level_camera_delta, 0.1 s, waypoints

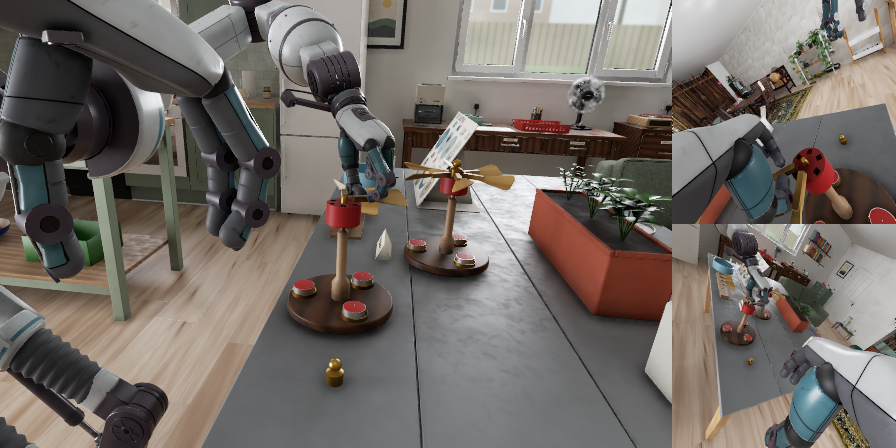R -115 103 262, 0 100 0, 79 0 61, 80, tips 21 8 153, 34 108 155, 9 108 155. L 63 211 706, 11 98 -16, -53 20 83, 5, tips 24 -40 133, 27 -75 135, 9 -56 79. Base. Camera 406, 1 34 94, 100 -3 0

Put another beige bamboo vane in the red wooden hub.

R501500501499500500499t500500500i500500500m500500500 L501466568501502499499t500499500i500498500m500500508 B500500500
